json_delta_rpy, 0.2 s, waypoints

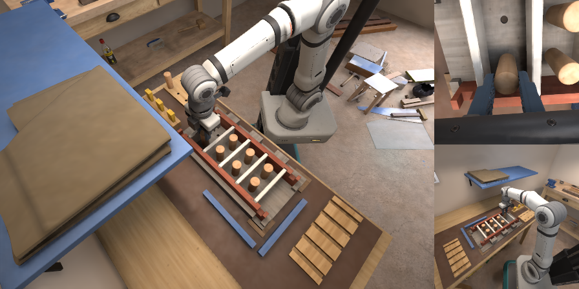R 304 -425 112, -1 -1 -100, 73 68 -1, 28. Base. Camera 671 -382 683, -49 0 -87, 2 100 -1

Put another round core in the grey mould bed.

{"arm": {"position": {"x": 0.0, "y": 0.0, "z": -6.2}, "grip": 0.01}, "base": {"forward": -0.2, "left": -0.1, "turn_left": 0.0}}
